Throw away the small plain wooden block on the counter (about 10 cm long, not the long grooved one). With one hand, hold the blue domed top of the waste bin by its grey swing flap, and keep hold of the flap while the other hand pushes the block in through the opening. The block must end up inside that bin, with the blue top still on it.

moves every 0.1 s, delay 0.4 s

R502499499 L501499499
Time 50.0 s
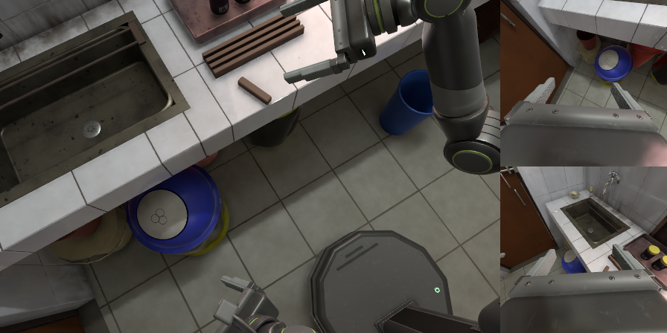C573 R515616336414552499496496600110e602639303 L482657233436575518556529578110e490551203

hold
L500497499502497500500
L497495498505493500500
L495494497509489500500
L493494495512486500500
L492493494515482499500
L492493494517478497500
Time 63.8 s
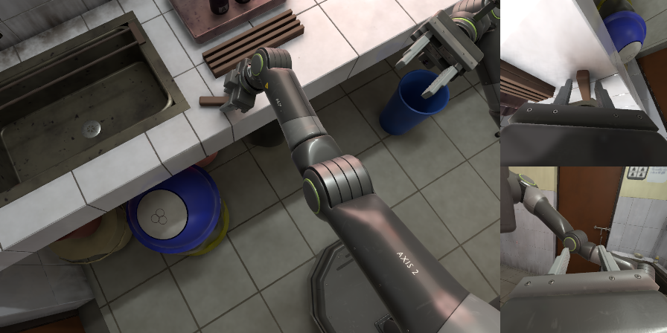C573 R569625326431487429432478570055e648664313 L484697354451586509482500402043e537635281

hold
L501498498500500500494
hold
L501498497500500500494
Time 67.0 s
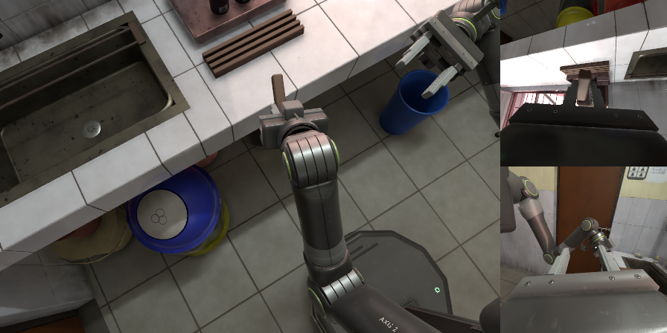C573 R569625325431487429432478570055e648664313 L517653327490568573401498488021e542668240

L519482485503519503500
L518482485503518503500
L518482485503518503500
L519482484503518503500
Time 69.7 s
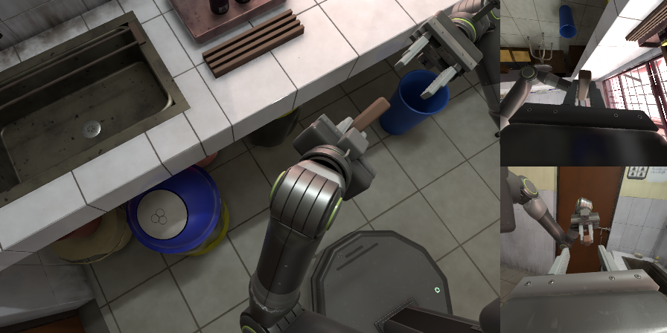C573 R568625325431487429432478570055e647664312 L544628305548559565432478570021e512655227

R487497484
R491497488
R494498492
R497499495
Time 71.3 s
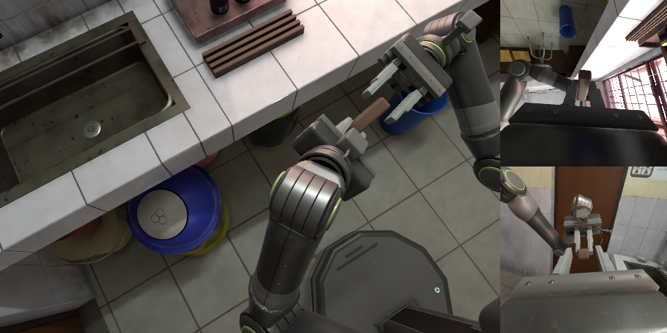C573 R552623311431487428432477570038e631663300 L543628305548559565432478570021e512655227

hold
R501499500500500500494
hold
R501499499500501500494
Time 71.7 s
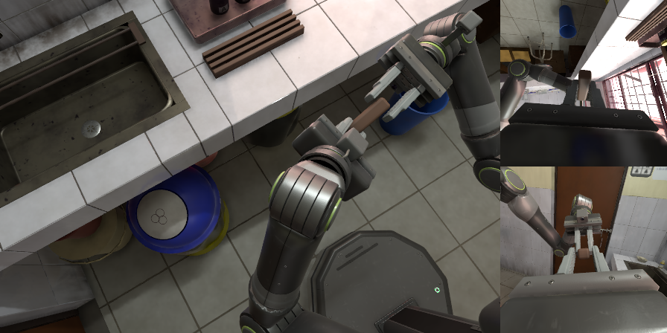C573 R552623311431487428432477570026e631663300 L543628305548559565432478570021e512655227

hold
R501499499500500500494
hold
hold
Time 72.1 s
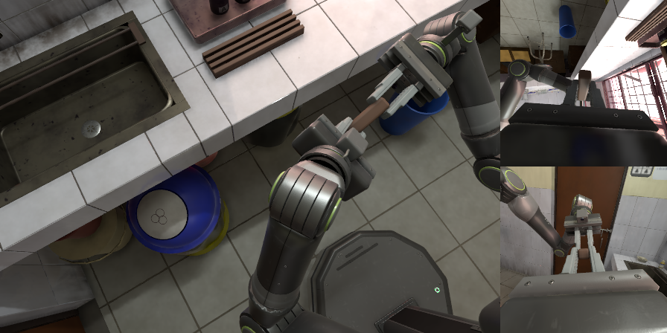C573 R552623312431487428432477569022e631663300 L543628305548559565432478570021e512655227

L502499500500500501524
hold
L502499500500500500500
hold
hold
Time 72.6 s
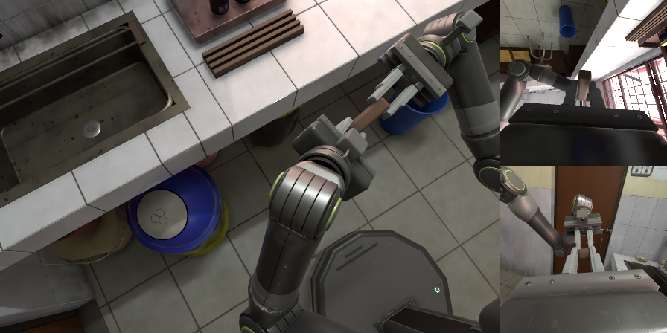C573 R552623311431488428432478570021e631663300 L543628305548559565432478570021e512655227

hold
L500498497
L497495493
L490491488500500501500
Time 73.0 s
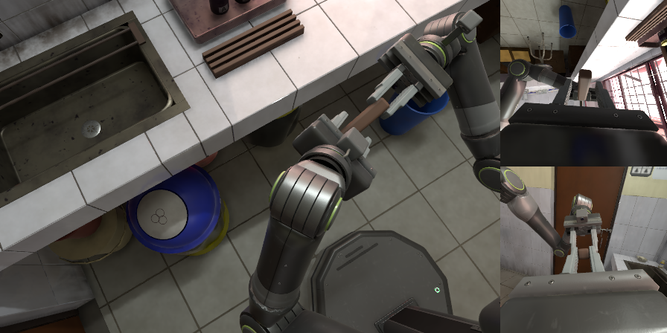C573 R552623311431488429432478570021e631663300 L543628305548559565432478570045e512655227

L483488482500501502500
L477486480501503504540
L473486482502504507540
L471489487502506511540
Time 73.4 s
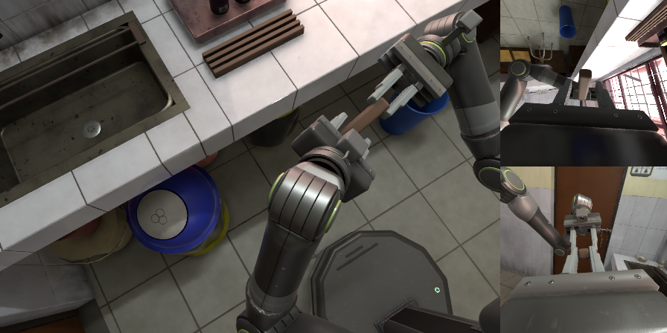C573 R552623311431488429432478570021e631663300 L543628304548559565432478570045e510654225

L471492493502508514540
L471494496502508515540
L471495496502508516535
L471495496502509517500
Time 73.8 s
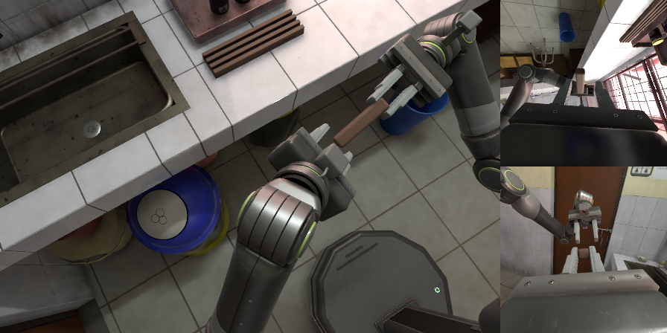C573 R552623311431488429432478570021e631663300 L532622296546561564436473572046e494638209

R502499499 L470495495502509517500
L470495496503508516500
L470495496503508516500
L471495496502508516500
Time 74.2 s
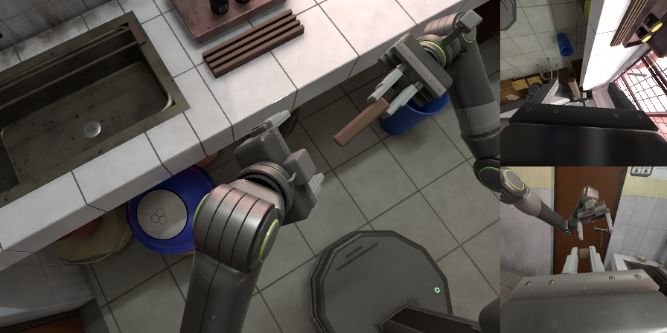C573 R552623312431488429432478570021e631663300 L519620294539569561453458577104e488626203

L470494497502508517500
L470494497502509517500
L470494496502509516500
L471494496503508516500
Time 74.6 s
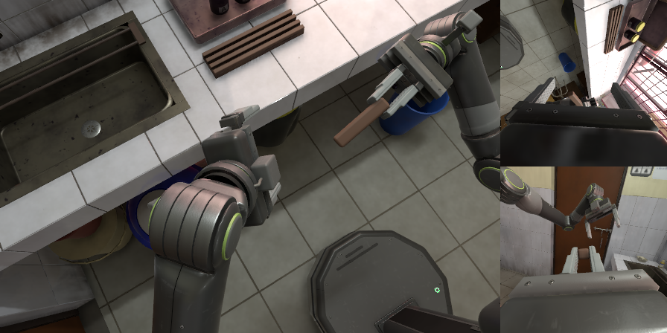C573 R552623311431488429432478570021e631663300 L505618292529575560476446580110e485619200

L471494496503508516500
L470494496502508516500
L470493497502508517500
L470493497503509517500
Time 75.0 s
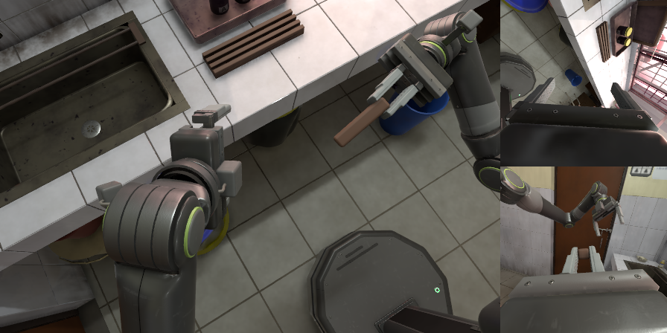C573 R552623312431488429432478570021e631663300 L491616291518579559501440580110e484613199

L470493497503509516500
L470493497502508516500
L470493497502508517500
L470493497503508517500
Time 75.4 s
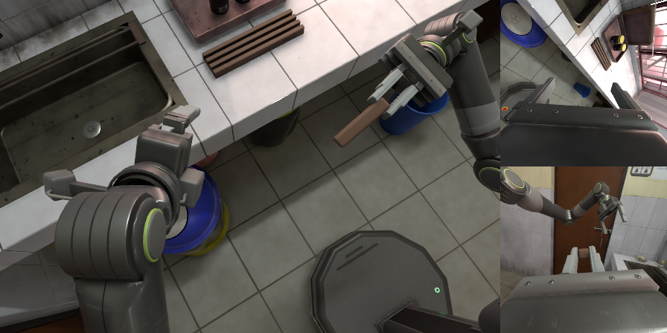C573 R552623311431488429432478570021e631663300 L479614290508580560523440577110e483609196

L471493497503508516500
L473493497502508516500
L476493497502507514500
L482494498502506511500
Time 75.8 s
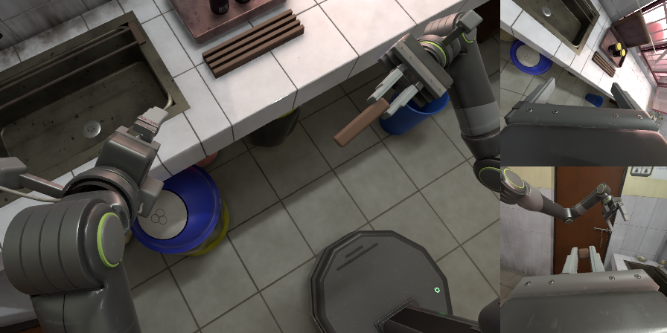C573 R552623311431488429432478570021e631663300 L463611289495577563550447569110e482606194

L489496498501504507500
L495498499501501504500
L499498499
hold
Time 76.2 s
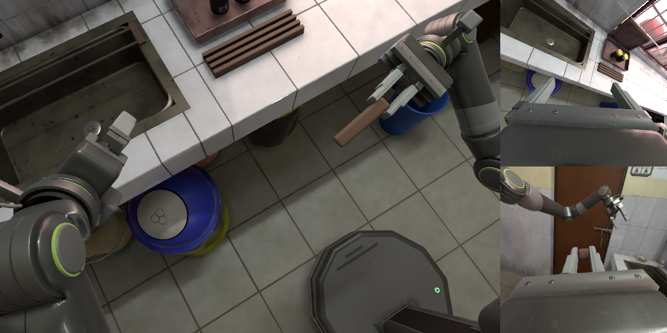C573 R552623311431488429432478570021e631663300 L450608288486573567569458560110e482604193

L502499499500500500500
hold
hold
R501500499 L502500499
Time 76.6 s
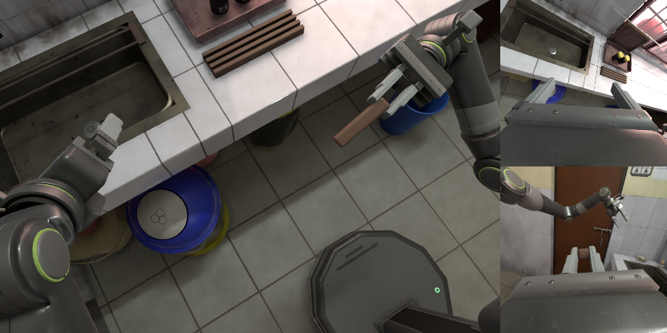C573 R552623311431488429432478570021e631663300 L446607288483571569573463557110e483604192

R501503499e499503501 L502502499e499507505
R502507500e499507501 L502506499e499511505
R502511500e499511502 L502510500e499515505
R502514500e499514501 L502514500e499519505
R501518499e499518501 L502518499e500522504
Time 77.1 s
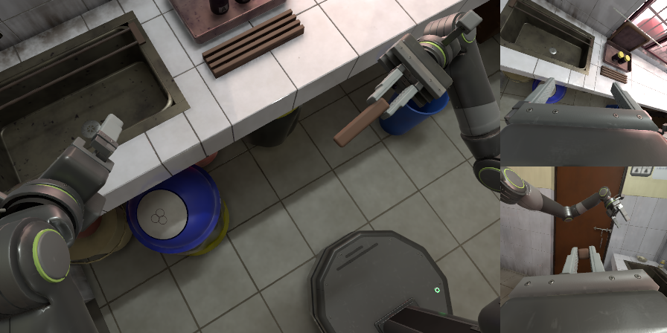C573 R552623311431488429432478570021e631663300 L446608288483571568573463557110e483604192

R501521499e499520500 L501521499e500524503
R502524499e500521500 L501524499e500526503
R502525500e500521500 L502524499e500526503
R502522500e500520501 L502521499e500525504
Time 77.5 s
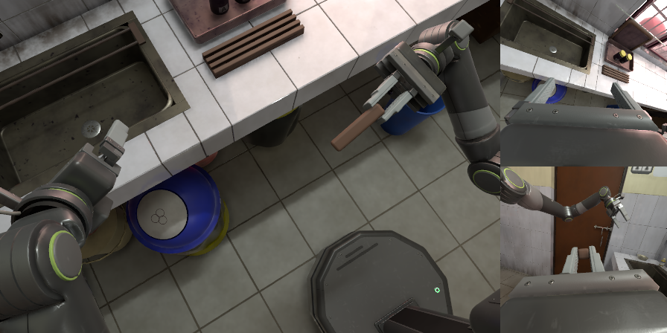C573 R552629311431488429432478570021e631668300 L446614288483571568573463557110e483609192

R502520500e499520501 L502520499e500524504
R502520499e499520501 L502520499e500524504
R501520499e499520501 L502519499e500524504
R501520500e499520501 L502519499e500524504
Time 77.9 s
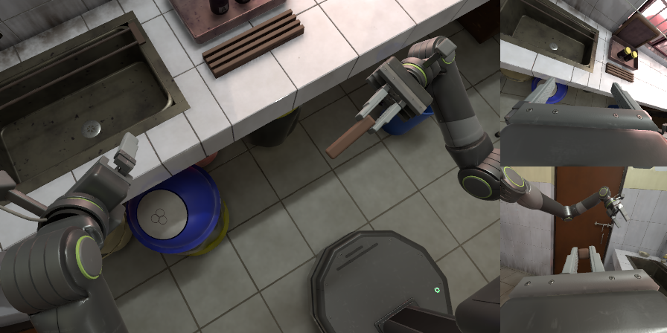C573 R552640311431488429432478570021e631678299 L446625288483571568573463557110e483619192

R501519500e499520502 L502519500e499524505
R502519500e499520501 L502520500e500524505
R502519499e499520501 L501519499e500523504
R502520499e499520501 L501520499e500523504
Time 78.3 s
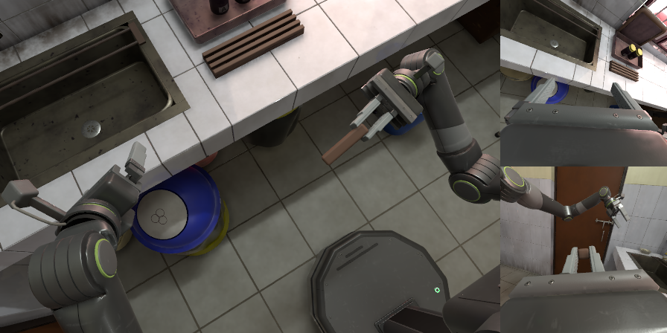C573 R552649311431488429432478570021e631687299 L446634288483571568573463557110e483628191

R501520499e499519501 L502519499e500523504
R501519500e499519501 L502518499e500523504
R501520500e499520501 L502519499e500523504
R502519500e499520501 L502519499e500524504
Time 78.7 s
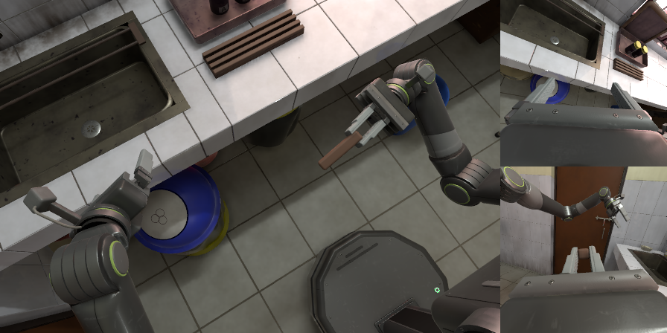C573 R552658311431488429432478570021e631697300 L446643288483571568573463557110e483637192

R502520500e499520501 L501520500e500524504
R501519500e499519501 L501518500e500523504
R501520499e499519500 L502519499e500523504
R501520499e499520500 L502520499e500523503
